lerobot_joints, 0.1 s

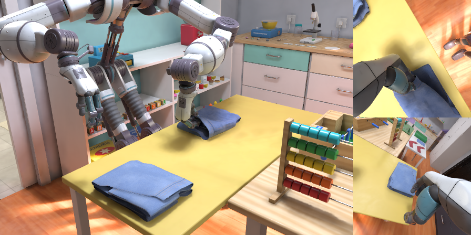R joints -28 64 52 122 -120 66 -153, 466 -611 204, -10 1 -100, 97 -24 -10, 69, tips 21 14 153, 30 102 154, 6 103 155. L joints 95 -1 -95 80 69 -95 -8, 581 -162 69, 1 77 -64, 1 64 77, 0, tips 21 -50 154, 30 -64 155, 6 -63 154. Torso joints 458. Base. Camera 1345 -1261 635, -57 73 -39, 79 61 -2
{"right_j1.pos": -28.2, "right_j2.pos": 63.7, "right_j3.pos": 51.9, "right_j4.pos": 122.2, "right_j5.pos": -119.7, "right_j6.pos": 66.1, "right_j7.pos": -153.4, "right_grip.pos": 58, "right_thumb_x.pos": 21.3, "right_thumb_y.pos": 13.6, "right_thumb_z.pos": 152.8, "right_index_x.pos": 30.3, "right_index_y.pos": 102.4, "right_index_z.pos": 154.5, "right_middle_x.pos": 5.9, "right_middle_y.pos": 103.0, "right_middle_z.pos": 154.5, "left_j1.pos": 95.3, "left_j2.pos": -0.6, "left_j3.pos": -95.3, "left_j4.pos": 80.2, "left_j5.pos": 69.2, "left_j6.pos": -94.7, "left_j7.pos": -7.6, "left_grip.pos": 0, "left_thumb_x.pos": 20.6, "left_thumb_y.pos": -49.9, "left_thumb_z.pos": 153.9, "left_index_x.pos": 29.7, "left_index_y.pos": -64.4, "left_index_z.pos": 155.4, "left_middle_x.pos": 5.6, "left_middle_y.pos": -62.8, "left_middle_z.pos": 153.9, "t1.pos": 458.3, "forward.pos": 0.0, "left.pos": 0.0, "turn_left.pos": 0.0}

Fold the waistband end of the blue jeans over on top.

{"right_j1.pos": -28.1, "right_j2.pos": 63.7, "right_j3.pos": 52.0, "right_j4.pos": 122.3, "right_j5.pos": -119.6, "right_j6.pos": 66.1, "right_j7.pos": -153.5, "right_grip.pos": 58, "right_thumb_x.pos": 21.4, "right_thumb_y.pos": 13.3, "right_thumb_z.pos": 152.8, "right_index_x.pos": 30.2, "right_index_y.pos": 102.7, "right_index_z.pos": 154.5, "right_middle_x.pos": 5.9, "right_middle_y.pos": 102.4, "right_middle_z.pos": 154.6, "left_j1.pos": 95.3, "left_j2.pos": -0.8, "left_j3.pos": -95.5, "left_j4.pos": 79.9, "left_j5.pos": 68.7, "left_j6.pos": -94.6, "left_j7.pos": -7.3, "left_grip.pos": 0, "left_thumb_x.pos": 25.4, "left_thumb_y.pos": -83.7, "left_thumb_z.pos": 139.3, "left_index_x.pos": 28.4, "left_index_y.pos": -40.7, "left_index_z.pos": 145.1, "left_middle_x.pos": 6.6, "left_middle_y.pos": -54.0, "left_middle_z.pos": 149.5, "t1.pos": 457.9, "forward.pos": -0.2, "left.pos": 0.1, "turn_left.pos": 0.0}
